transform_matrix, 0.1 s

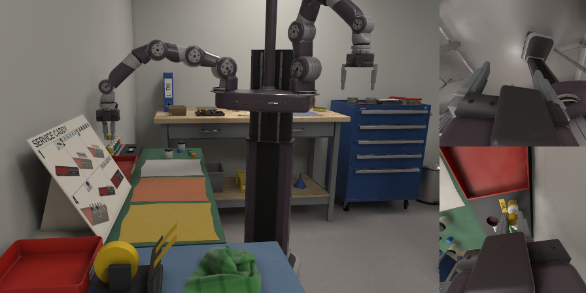R 370 -625 112, -1 0 -100, 46 -89 0, 20. L 202 402 355, 0 1 -100, -1 -100 -1, 94. Base. Camera 1664 392 431, -91 -34 -22, -35 94 1
right matrix: 0.886 0.464 -0.006 0.370 0.464 -0.886 0.001 -0.625 -0.005 -0.004 -1.000 0.112; gripper: 0.020
left matrix: 1.000 -0.009 -0.003 0.202 -0.009 -1.000 0.007 0.402 -0.003 -0.007 -1.000 0.355; gripper: 0.094
base: 0.000 0.000 0.000

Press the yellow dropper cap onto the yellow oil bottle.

right matrix: 0.886 0.464 -0.008 0.370 0.464 -0.886 -0.003 -0.625 -0.008 -0.001 -1.000 0.107; gripper: 0.000
left matrix: 1.000 -0.009 -0.003 0.202 -0.009 -1.000 0.007 0.403 -0.003 -0.007 -1.000 0.355
